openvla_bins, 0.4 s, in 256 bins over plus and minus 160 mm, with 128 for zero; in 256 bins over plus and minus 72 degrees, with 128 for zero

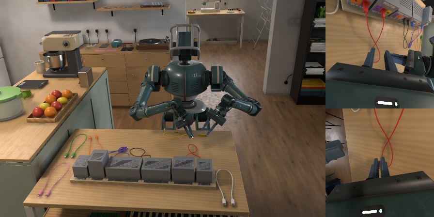R 165 158 1748, 43 89 17, -90 44 -1, 7. L 242 125 1689, -59 81 9, -80 -59 12, 28. Base. Camera 1020, -4 -90 -44

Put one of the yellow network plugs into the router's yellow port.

87 135 84 145 187 117 0 85 127 124 135 131 148 64 128 128 128
